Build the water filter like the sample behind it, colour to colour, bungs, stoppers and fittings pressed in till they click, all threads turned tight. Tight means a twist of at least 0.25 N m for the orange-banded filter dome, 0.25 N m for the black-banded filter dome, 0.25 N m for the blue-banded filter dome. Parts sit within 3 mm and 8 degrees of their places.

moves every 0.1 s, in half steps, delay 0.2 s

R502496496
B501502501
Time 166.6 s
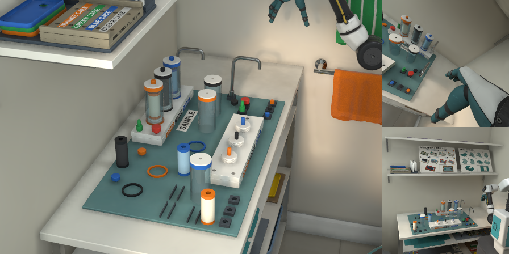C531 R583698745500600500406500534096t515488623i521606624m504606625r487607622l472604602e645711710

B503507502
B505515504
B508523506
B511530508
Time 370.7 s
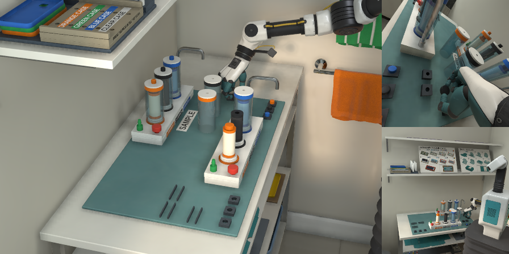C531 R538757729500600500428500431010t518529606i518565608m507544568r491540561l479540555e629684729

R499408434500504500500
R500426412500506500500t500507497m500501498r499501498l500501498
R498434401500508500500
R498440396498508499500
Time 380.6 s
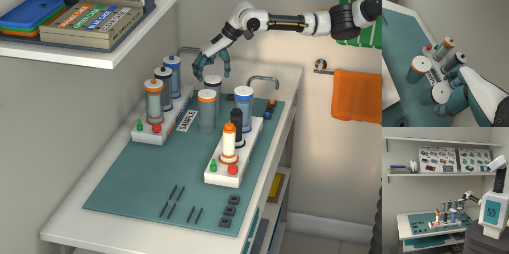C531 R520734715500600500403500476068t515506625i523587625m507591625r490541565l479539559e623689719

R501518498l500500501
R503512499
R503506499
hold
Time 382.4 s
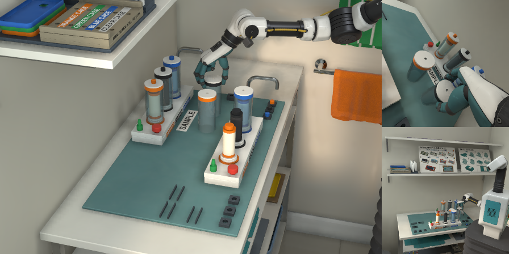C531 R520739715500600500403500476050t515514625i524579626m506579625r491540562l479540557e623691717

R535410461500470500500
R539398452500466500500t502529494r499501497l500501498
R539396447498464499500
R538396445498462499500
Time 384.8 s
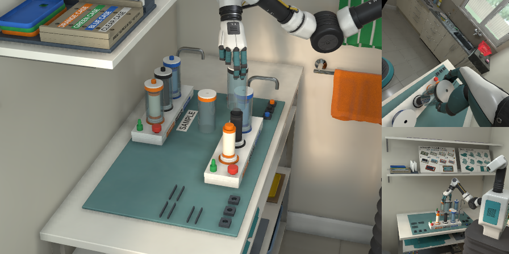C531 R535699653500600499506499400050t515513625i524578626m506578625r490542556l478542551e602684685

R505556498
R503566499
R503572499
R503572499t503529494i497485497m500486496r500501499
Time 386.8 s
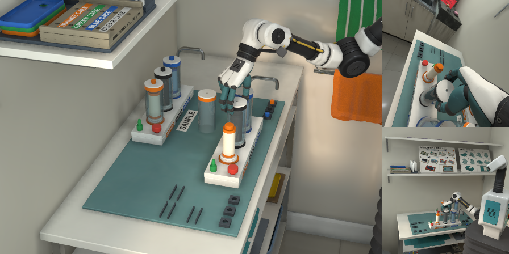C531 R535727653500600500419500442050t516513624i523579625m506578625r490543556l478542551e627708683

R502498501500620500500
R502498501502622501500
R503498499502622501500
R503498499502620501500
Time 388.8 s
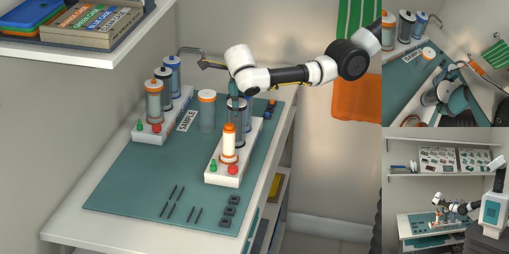C531 R535728653500600500509500600057t513509624i523581625m506581625r490543556l478542551e610689646

R505496498500388500500t501500500m500501500r500498505l500498503
R504496500502382501500t501502500r500499507l501498505
R504496502502380501500l500500503
R502496501502380501500r500500504
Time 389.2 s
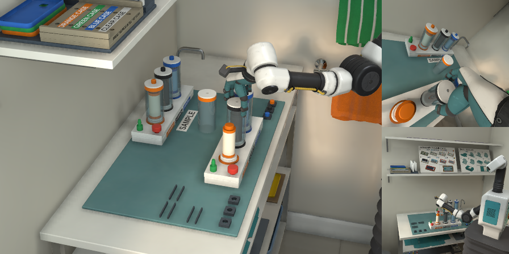C531 R535728653500600500442500581062t514508624i523584625m506585625r490541561l478540555e624704651

R503496499502380501500l500500502
R503496499502378501500r500500502
R503496499500378500500
R501496498500380500500
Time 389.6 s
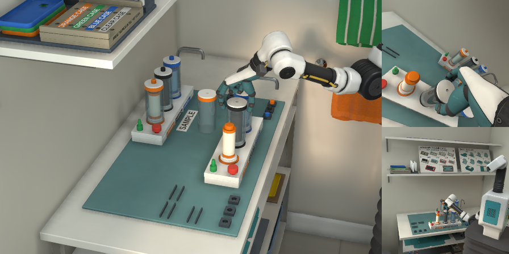C531 R535728653500600501401500512060t515509624i523584625m506584625r490541565l478540559e631711666

R503496499498382499500l500499501
R503496499499382497500
R503496499499382497500
R501496498499382497500
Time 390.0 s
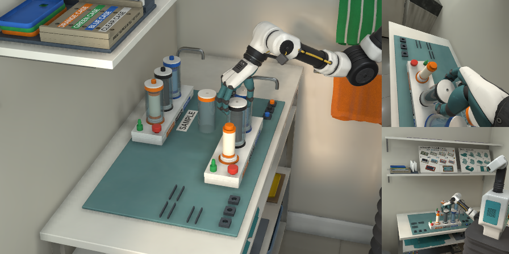C531 R535728653499600501424500436060t515509624i523584625m506584625r490541566l478539560e625707686

R501496498499380497500
R501494498498384499500
R503494499500390500500
R503494499500406500500
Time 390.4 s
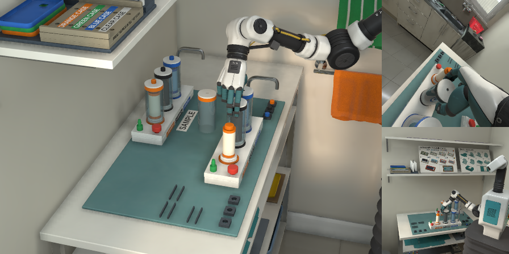C531 R535728653500600501494501400060t515509624i523584625m506584625r490541566l478539560e610695686

R504494500500428500500
R504494500500442500500
R504496500502446501500
R503494499502450501500
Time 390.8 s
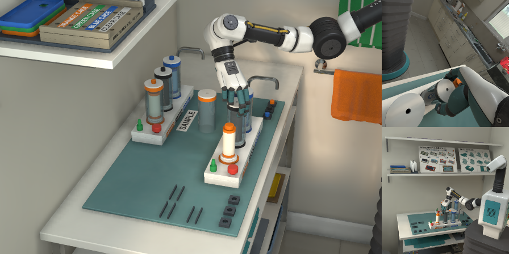C531 R535728653499600500546500411060t515509624i523584625m506584625r490541566l478539560e599682674

R505494498501468498500
hold
R506498501502498501500
R504496500
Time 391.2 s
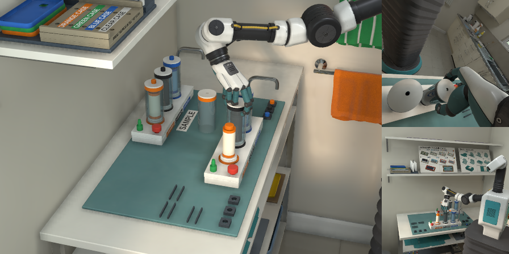C531 R535728653500600500566500425060t515509624i523584625m506584625r490541566l478539560e594670668

hold
R505494498500502500500t500512500i500488500m500488500
R505496498500504500500
R504496500500518500500t500512500i500492500m500492500
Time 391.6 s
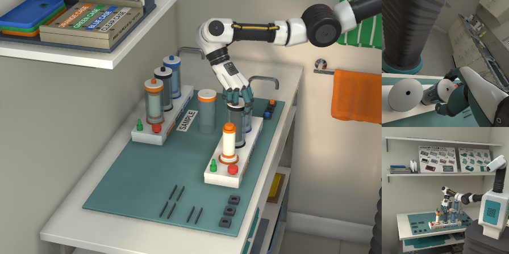C531 R535728653500600501566501425057t515511624i523583625m506583625r490541566l478539560e594671668

R503498503500538500500t501506499i500499499m500499499r500500499
R503498503499554502500t502517498i499494499m500494498r500500497l501501498
R503498503499568502500t503526494i499488498m500488496
R504498500500582500500t503527494i498485498m500486496r500500497l501501497
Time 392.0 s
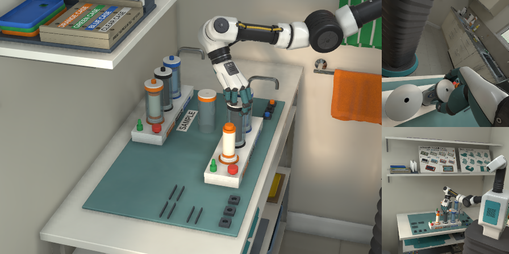C531 R535728653500600501548501412052t515514624i524581625m506581625r490541565l478539559e599680674

R504496500500594500500t502527494i498483498m500484496r500500497l501500497
R505496498499604502500
R505496498497610501500r500500497l500500498
R505496498497616501500t503527494r499500497l500500498
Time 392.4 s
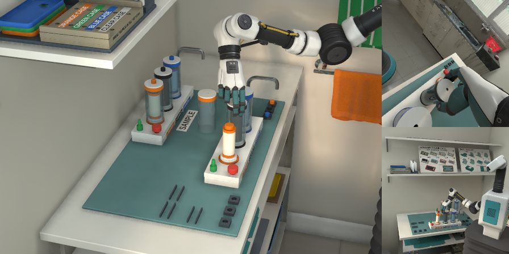C531 R535728653500600501489501401050t515515624i524580625m507580625r491541562l479539556e611695686

R503496497499620502500
R503496497499618502500i499485498r500501497l500501498
R503496497499618502500
R502496496499618502500
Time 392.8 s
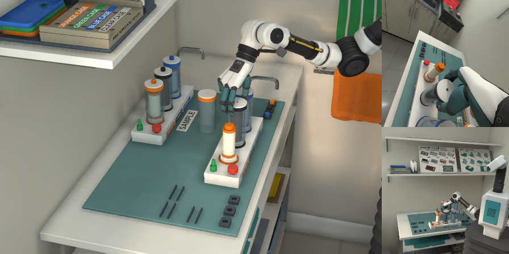C531 R535728653500600500421501438050t514515624i524580625m507580625r490541559l479540554e625707686

R502496496501618503500t503528494m499486497r499501498l500501498
R502496496502616501500
R501496498502618501500
R501496498502622501500
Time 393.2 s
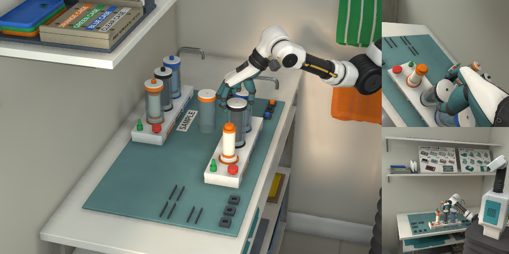C531 R535728653500600499401500514050t514514624i524580625m506579625r490542556l478541551e631711667

R501496498502622501500
R499496497502622501500
R499496497502622501500
R498496499502620501500t505529494i498486498r500501500
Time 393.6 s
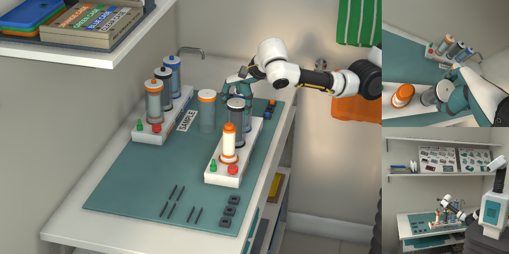C531 R535728653500600499443501582050t514514624i524579625m506579625r490542556l478541551e624704651

R500496500500616500500
R500496500501590498500
R500496500501550498500
R502496501501518498500
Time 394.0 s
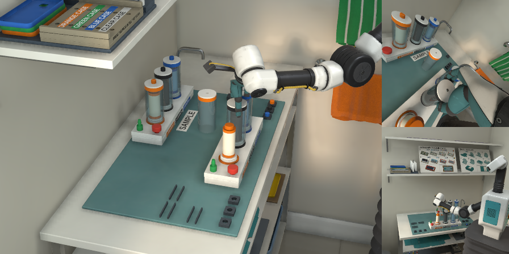C531 R535728653499600500514500599050t513514624i523579625m506579625r490543556l478541551e610688645

R502496501500504500500
Rt507529494
hold
hold
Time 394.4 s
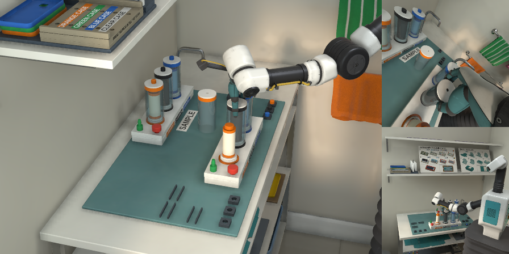C531 R535728653499600500522500598050t514514624i523580625m506579625r490543556l478541551e608686645

R503496499500500500500
hold
hold
hold
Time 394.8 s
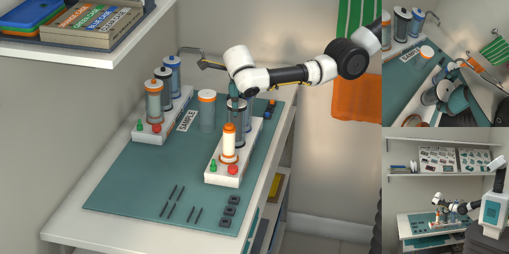C531 R536728653499600500522500597050t515514624i523580625m506579625r490543556l478541551e608686645

R500496500500498500500t503518497i499491499m500492498
R499496502501496498500t500503500i500498500m500499500
R499496502503492499500t500498500i500502500m500502500
R499496502503486499500t500496500i500504500m500504500
R500496500500460500500t501495500i500506500m500506500r500499501l500499501
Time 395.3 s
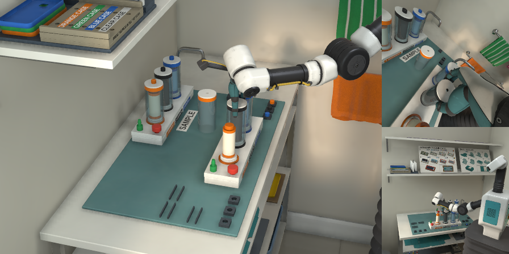C531 R535728653500600500520500598053t514512624i523580626m505580625r490543556l478541551e609686645

R503496499500430500500i500504500m501504500r500497503l501498503
R507496499500404500500t500499500i501501500m501502500r500498506l501498505
R507496499500388500500m501500500r500499504l501499503
R505496498502382501500r500500503l500500502
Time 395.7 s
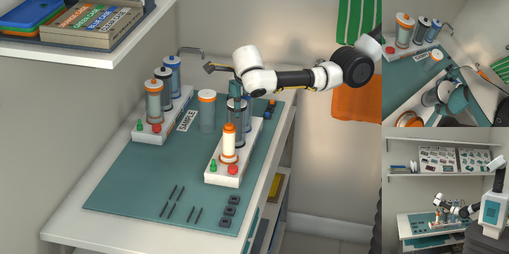C531 R535728653500600500478500598063t515507624i523585626m506585625r490540559l479539554e617697647

R503496499502380501500t500501500r500500502l500500502
R503496499502380501500t500501500
R502496501502380501500r500500502
R503496499502378501500r500500502l501500502
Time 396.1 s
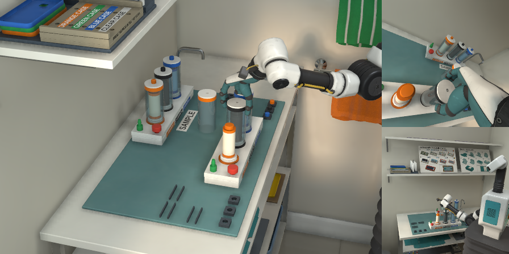C531 R535728653500600500414500551061t515508624i524585626m506585625r490540563l478539557e629709658

R501496498500378500500r500500502
R501496498500380500500r500500502
R503496499500382500500r500500502l500500501
R503496499501382498500l500500501
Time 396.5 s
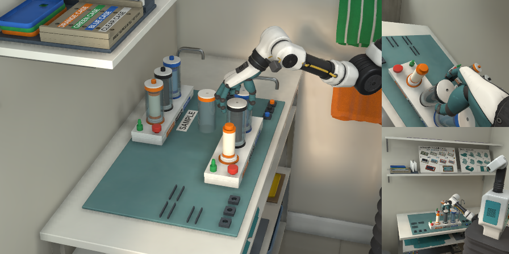C531 R535728653500600501402500481061t515509624i524585626m506585625r490540565l479539559e631711672

R503496499499382497500
R501496498499382497500
R501494498499384497500
R501494498499388497500
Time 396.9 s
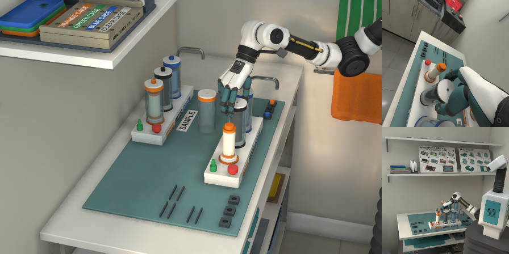C531 R535729653499600501455501411061t515509624i524585626m506585625r490540566l479539560e619702689

R502494501499392497500
R503494499500404500500
R503494499500424500500
R505494498500442500500
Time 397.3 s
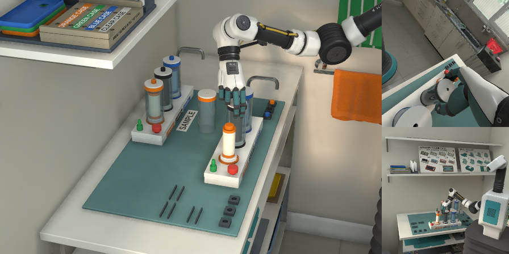C531 R535729653500600500526500403061t515509624i524585626m506585625r490540566l479539560e604688679

R504494500500448500500
R504496500502450501500
R505496498502464501500
hold
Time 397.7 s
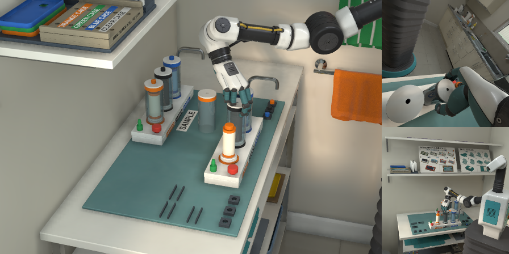C531 R535728653500600500557500418061t515509624i524585626m506585625r490540566l479539560e597678672

hold
hold
hold
hold
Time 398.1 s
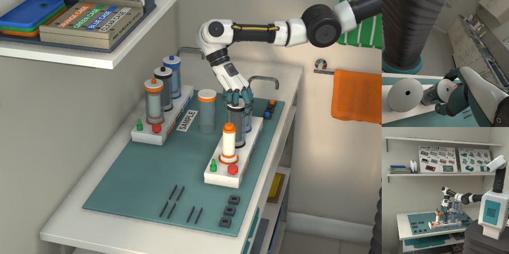C531 R535729653500600500566501425061t515509624i524585626m506585625r490540566l479539560e594671668

R505494498500500500500
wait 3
R506496501500504500500t500510500i500491500m500490500
R504496500500510500500t500512500i500488500m500488500
R504498500500528500500t500512500i500488500m500488500
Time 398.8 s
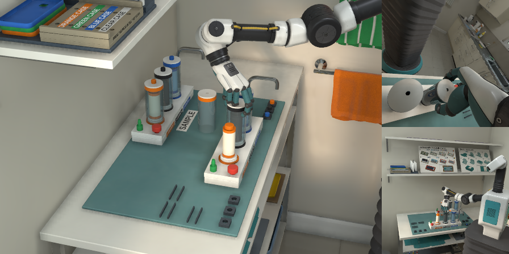C531 R535728653500600500565500424058t515510624i524583626m506583626r490540566l479539560e594671668

R504498502499546502500t500504500i499498500m500498499
R504498502499558502500t501515498i498494499m499494498r500500497l500500498
R503498503500574500500t502526495i498490498m499489496l501500497
R504498502500588500500t503528494i498487498m499486496r500500497
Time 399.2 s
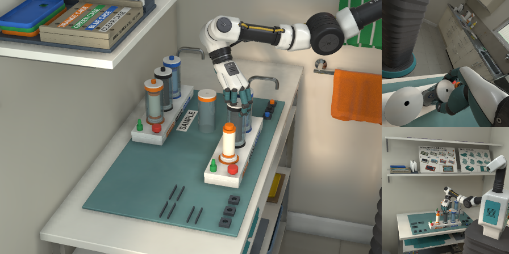C531 R535728653499600500544501410052t514513625i524581626m506580626r490540566l479539559e600683675

R504496500499600502500t503528494i498484498m500484496r500500497l501501497
R505496498499608502500i498483497r500500497
R505496498497614501500l500500498
R503496497497618501500r500500497l500500498
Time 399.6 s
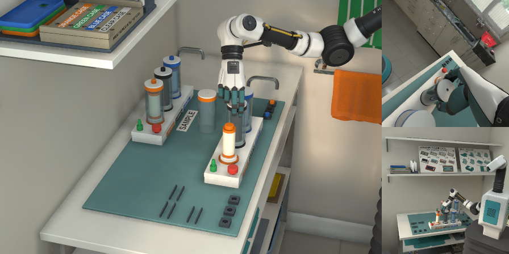C531 R535728653500600501479501402050t515515624i524581626m506580625r490540562l479540555e614697688

R503496497499618502500
R503496497499620502500i499485498r500501497l500501498
R503496499499618502500
R503496499499616502500
